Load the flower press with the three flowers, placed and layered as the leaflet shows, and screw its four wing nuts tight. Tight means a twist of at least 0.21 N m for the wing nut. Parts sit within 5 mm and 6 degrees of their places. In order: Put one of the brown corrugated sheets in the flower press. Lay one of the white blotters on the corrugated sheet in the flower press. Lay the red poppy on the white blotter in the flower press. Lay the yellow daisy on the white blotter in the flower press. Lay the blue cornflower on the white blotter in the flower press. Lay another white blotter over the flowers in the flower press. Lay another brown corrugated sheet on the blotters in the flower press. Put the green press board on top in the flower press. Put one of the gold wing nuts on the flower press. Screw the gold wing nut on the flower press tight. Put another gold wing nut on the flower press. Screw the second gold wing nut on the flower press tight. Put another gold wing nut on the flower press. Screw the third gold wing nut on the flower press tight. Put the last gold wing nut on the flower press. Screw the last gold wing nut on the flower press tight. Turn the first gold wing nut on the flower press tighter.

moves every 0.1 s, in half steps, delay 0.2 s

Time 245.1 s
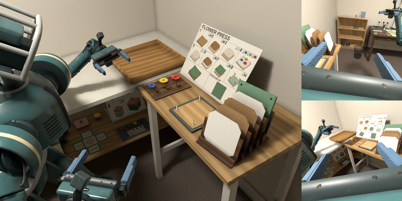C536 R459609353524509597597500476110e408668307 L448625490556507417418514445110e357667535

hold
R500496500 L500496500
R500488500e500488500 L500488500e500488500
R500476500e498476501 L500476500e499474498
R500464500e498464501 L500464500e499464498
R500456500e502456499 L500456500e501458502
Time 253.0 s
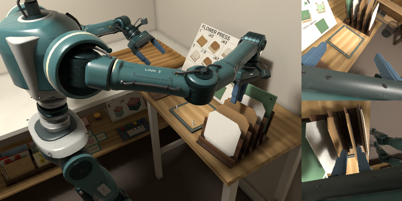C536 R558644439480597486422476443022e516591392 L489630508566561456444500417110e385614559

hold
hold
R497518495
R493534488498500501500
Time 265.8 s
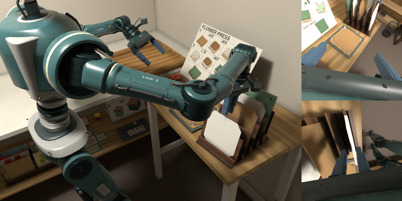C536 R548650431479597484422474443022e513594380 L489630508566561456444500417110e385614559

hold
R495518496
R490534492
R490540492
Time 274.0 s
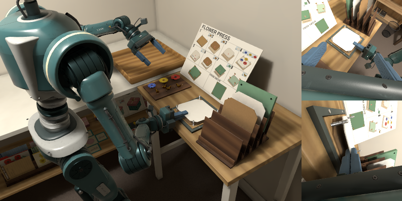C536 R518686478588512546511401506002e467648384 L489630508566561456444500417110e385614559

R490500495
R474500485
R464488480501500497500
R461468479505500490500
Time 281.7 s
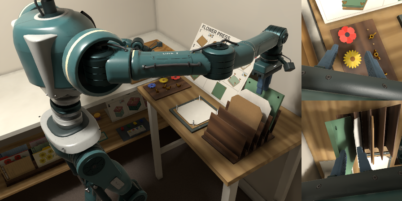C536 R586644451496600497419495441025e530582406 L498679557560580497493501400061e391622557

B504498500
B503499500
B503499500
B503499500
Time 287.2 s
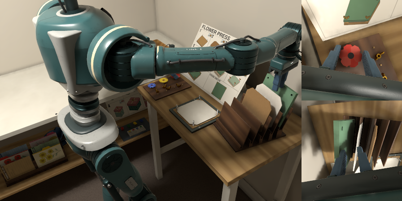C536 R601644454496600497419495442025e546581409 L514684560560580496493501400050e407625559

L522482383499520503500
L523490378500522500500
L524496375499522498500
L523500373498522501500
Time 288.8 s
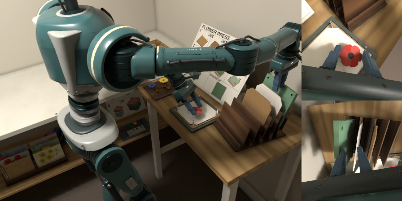C536 R601644454496600497419495441025e546581409 L529680474550580466445499417050e438634532

L500504500
L502522499
L504540500
L503540501
L503528501
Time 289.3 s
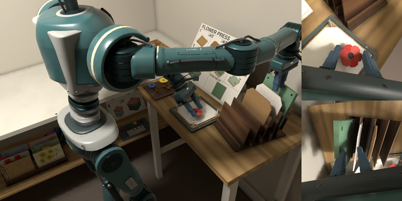C536 R601644454496600497419495442025e546581409 L529683473550580466445499417050e438635531

L502514499
hold
hold
hold
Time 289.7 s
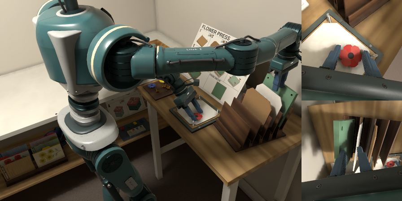C536 R601644454496600497419495442025e546581409 L530688473550580466445499417050e438636529

L500500500500500500509
hold
hold
hold
L500486500
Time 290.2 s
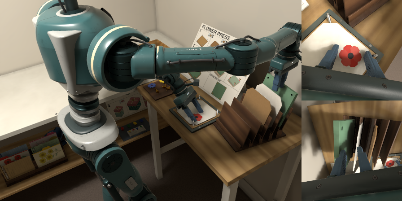C536 R601644454496600497419495442025e546581409 L530688473550580466445499417059e438636529

L500460500
L493444519500498500500
L481448549500494500500
L466462582500488500500
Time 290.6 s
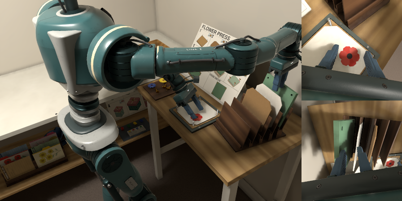C536 R601644454496600497419495442025e546581409 L530682473550580466445499417059e438635531

L457480606500482500500
L451492622501480502500
L448496626501482502500e419478567
L450500625502482499500e417474560
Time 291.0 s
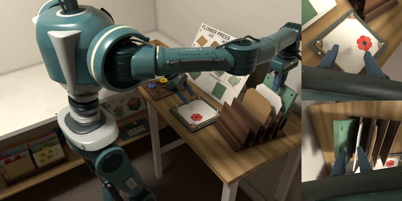C536 R601644454496600497419495442025e546581409 L522675493553580472454500411059e429633542

L450504625502480499500
L450508625500480500500
L450512625500480500500
L451514622500480500500
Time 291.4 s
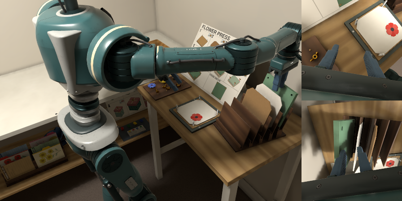C536 R601644454496600497419495442025e546581409 L511675520557580481467500405059e411628555

L451516619500482500500
L458514603500484500500
L470510577500488500500
L482506544500494500500
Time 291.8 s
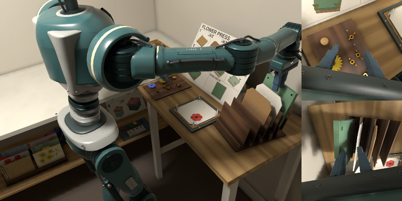C536 R601644454496600497419495442025e546581409 L500678547559580489481500402059e395622561

L493504519
hold
hold
hold
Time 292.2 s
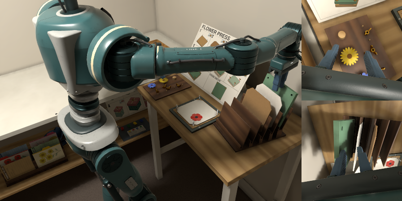C536 R601644454496600497419495442025e546581409 L496680555560580491485500401059e390619563

R474500495498508504497
R442496489496518509500
R411492482494526513500
R394494481491530515500
R389508480492530517500
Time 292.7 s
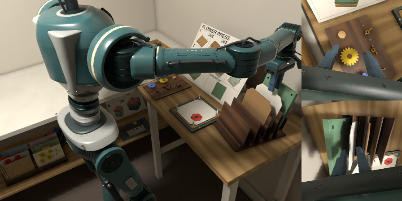C536 R595644453493600496416492447022e546581404 L496680555560580491485500401059e390619563

R394530481493528516500
R421562483495518510500
R450588488497508507500
R470590493
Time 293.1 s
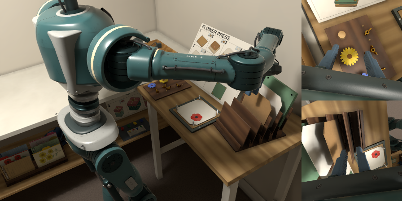C536 R573646449481598493408480467022e544582390 L496680555560580491485500401059e390619563

R480576494
R485560495
R489544497
R494524499
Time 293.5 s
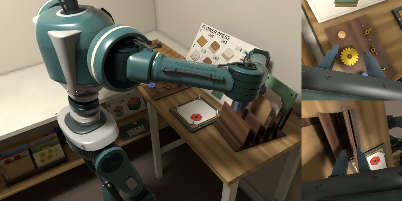C536 R565664447478597492407477471022e542589388 L496680555560580491485500401059e390619563

hold
hold
R500500500500502500478
hold
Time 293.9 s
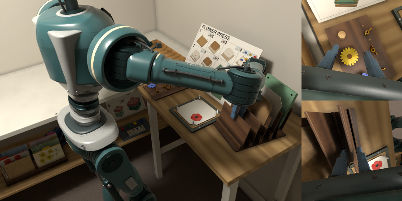C536 R563670447478597492407477471022e542591388 L496680555560580491485500401059e390619563

hold
hold
hold
hold
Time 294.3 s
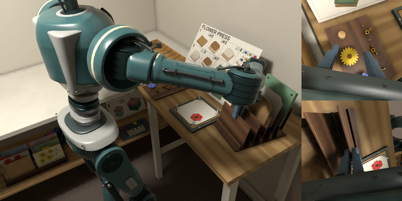C536 R563670447478597492407477471004e542591388 L496680555560580491485500401059e390619563

hold
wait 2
R493500488501496497500
R485500476501492497500
R480500468501490497500
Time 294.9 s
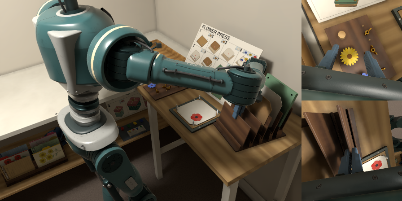C536 R563670447477597492407476471004e542591389 L496680555560580491485500401059e390619563

R478500469501490497500
R478500469501490497500
R479500470501490497500
R481500469501490497500
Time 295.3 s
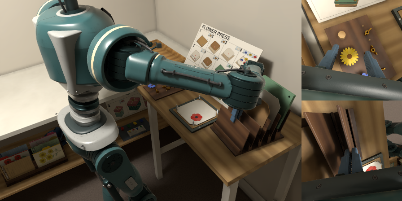C536 R559670441478597491409476465004e541590382 L496680555560580491485500401059e390619563

R479500470501490497500e490488473
R478500469499490498500
R478500469499490498500
R480500468501490497500
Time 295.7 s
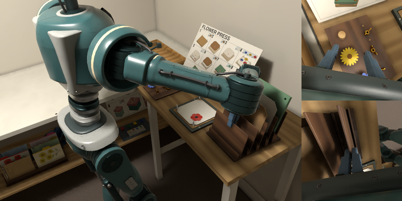C536 R554670434479597489412477458004e538588376 L496680555560580491485500401059e390619563

R481500469501490497500
R479502470501490497500
R481502474501492497500
R489502483501494497500
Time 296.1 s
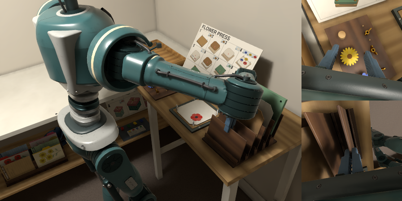C536 R550670428480597487416476452004e536587370 L496680555560580491485500401059e390619563

hold
hold
R500502500501500497516
hold
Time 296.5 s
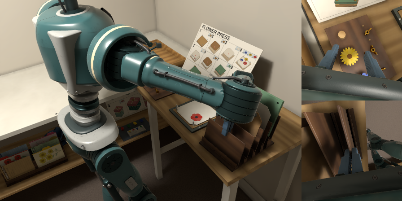C536 R547670424480597487418476448004e534586367 L496680555560580491485500401059e390619563

hold
hold
R501496502
R504476502
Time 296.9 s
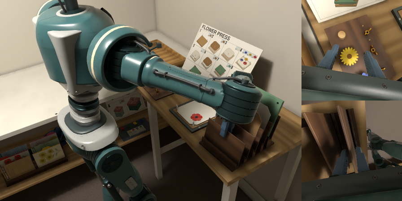C536 R547670424481597487418477448020e534586367 L496680555560580491485500401059e390619563

R510452505
R515428509
R518412515
R530408522
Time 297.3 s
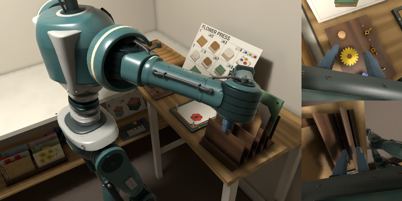C536 R549663425482597487417478448020e533585366 L496680555560580491485500401059e390619563

R545416531
R563444541e530488552
R577468549498502501500e536492570
R584488552e536498581
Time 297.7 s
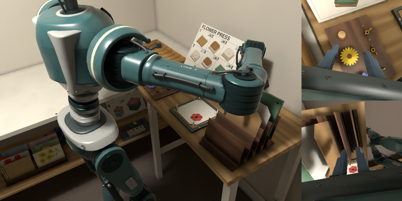C536 R557644430482597487417478448020e535581368 L496679555560580491485500401059e390619563

R581502551e529500578
R566506542501500497500e520502567 Le500496504
R547504530
R526504515
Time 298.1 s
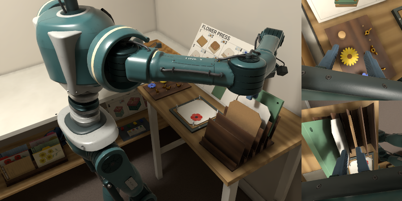C536 R574642441481597487417477449020e542580385 L496680555560580491485500401059e390619563

hold
hold
hold
L500520500501498502500
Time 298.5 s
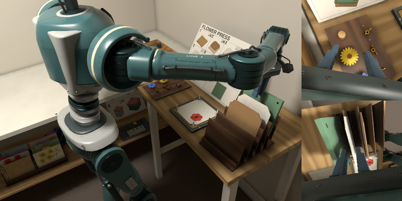C536 R578643444482597487417477449020e544581391 L496680555560580491485500401059e390619563

L500538500
L500540500
L500532500
L500518500
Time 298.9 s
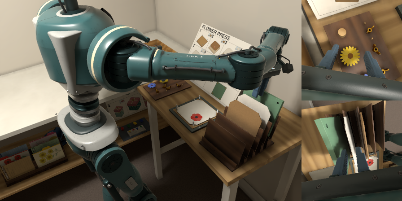C536 R578643444482597487417478449020e544581391 L496685555559580492486500401059e391620563

hold
hold
L500498500500500500497
hold
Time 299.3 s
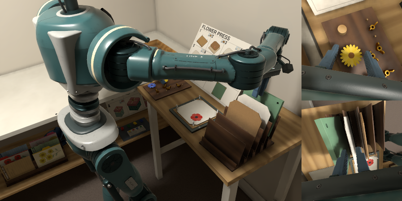C536 R578643444482597487417478449020e544581391 L496688555559580492486500401059e392622561

L500500500500500500497
hold
L500500500500500500497
hold
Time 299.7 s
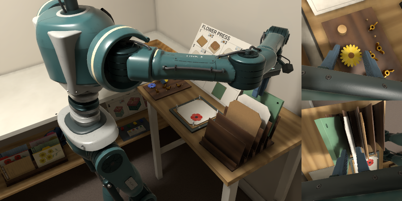C536 R578643444482597487417478449020e544581391 L496688555559580492486500401054e392622561

L500500500500500500497
hold
L500500500500500500497
hold
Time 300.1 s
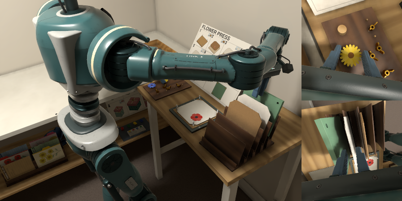C536 R578643444482597487417478449020e544581391 L496688555559580492486500401048e392622561

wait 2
L503476498
L508452490
L524450462500502500500
L542464432500504500500
R500500500 L557478413500506500500
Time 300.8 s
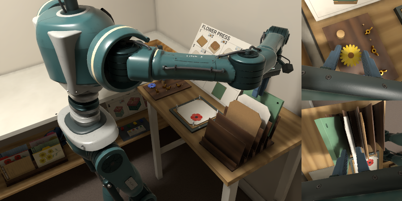C536 R578643444482597487417478449020e544581391 L498681553559580492486501401048e392621562

L560488407500506500500
L561494401500506500500
L561498401500508500500e577524464
L562500403500508500500
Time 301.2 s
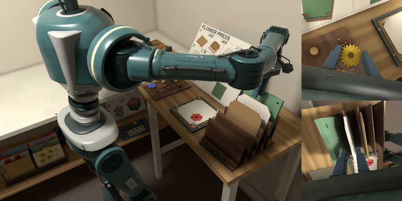C536 R578643444482597487417478449020e544581391 L510677534559580489482500402048e403626559

L562502406500506500500
L560506404499506498500
L561506401499506498500
L559508405500506500500
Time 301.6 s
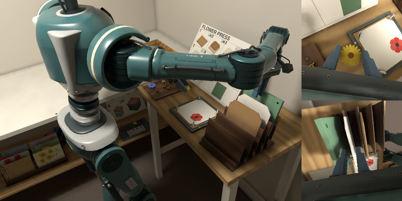C536 R578643444482597487417478449020e544581391 L524677513558580486476500403048e420631549

L556508411500506500500
L544506430
L529504452500504500500
L515502474
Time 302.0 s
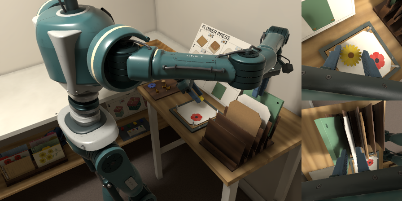C536 R578643444482597487417478449020e544581391 L536679493558580483472500404048e435634536

hold
hold
hold
hold
L501522502
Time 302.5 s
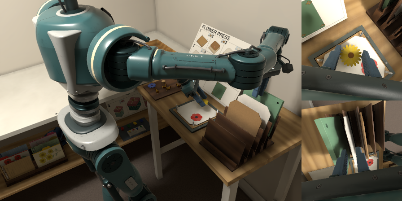C536 R578643444482597487417478449020e544581391 L539679488557580483471500404048e440633531

L501544502
L498544501
L498530501
L500516500
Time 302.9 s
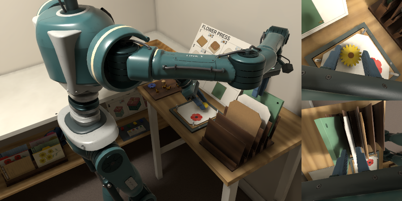C536 R578643444482597487417478449020e544581391 L539685488557580483471500404048e440634530

L500506500
hold
hold
L500500500500500500509
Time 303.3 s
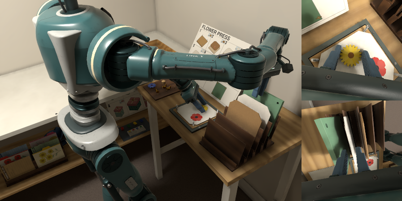C536 R578643444482597487417478449020e544581391 L539688488557580483471500404048e440635529

hold
hold
hold
L500496500
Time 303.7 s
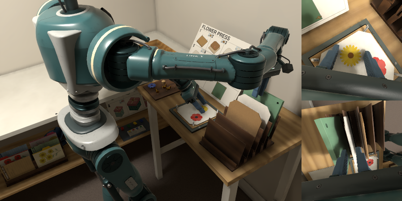C536 R578643444482597487417478449020e544581391 L539688488557580483470500404057e439635529

L500474500
L496452505
L479444520500496500500
L457450541500494500500
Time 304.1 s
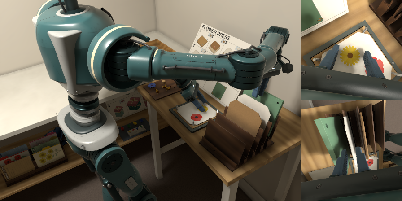C536 R578643444482597487417478449020e544581391 L539685488558580483471500404057e440635529

L434470564500490500500
L417486582500488500500
L410496586500486500500
L408500587498486501497
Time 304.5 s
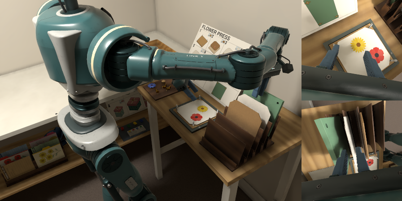C536 R578643444482597487417478449020e544581391 L528676499559580486476500403057e431634539

L406504588498488501500e394480556
L408508587500488500497e394472549
L408512587500486500500e395468539
L408514587500486500500e395460532
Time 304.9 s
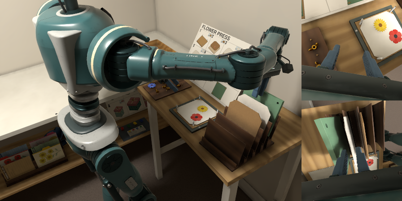C536 R578643444482597487417478449020e544581391 L508676518560580491486500401052e409632552

L413516584500488500500
L421516577500488500500
L436514561500490500500
L456508539500494500500
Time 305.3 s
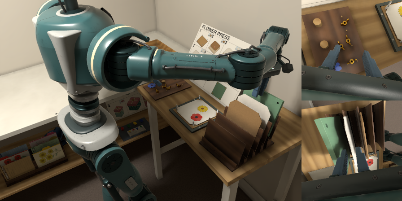C536 R578643444482597487417478449020e544581391 L488679537560580497496500400052e386624559

L478504521
L494502506
hold
hold
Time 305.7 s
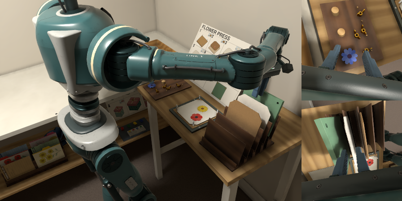C536 R578643444482597487417478449020e544581391 L480680544561579500500500400052e376617560

L502520499499500503500
L502538499
L502540499
L500528500
L500516500
